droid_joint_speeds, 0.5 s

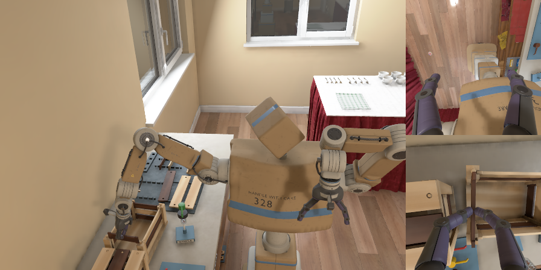R joints -7 130 -45 110 -38 10 -67, 158 -664 168, -11 -25 -96, -99 13 8, 0, tips 0 -8 145, 0 8 146. L joints 152 17 -94 108 -84 60 -87, 251 132 439, 0 0 -100, 0 -100 0, 126, tips 0 75 146, 0 -74 147. Torso joints 532. Base. Camera 1130 -68 1271, -84 -18 -50, -17 98 -6

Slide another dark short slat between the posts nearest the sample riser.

[-0.02, -0.03, 0.01, -0.01, 0.00, -0.03, 0.00, 1.00, 0.000, 0.000, 0.000, 0.000, 0.000, 0.000, 0.00, 0.00, 0.00, 0.00, 0.00, 0.00, 0.00, 0.00, 0.000, 0.000, 0.000, 0.000, 0.000, 0.000, 0.000, 0.000, 0.000, 0.000]
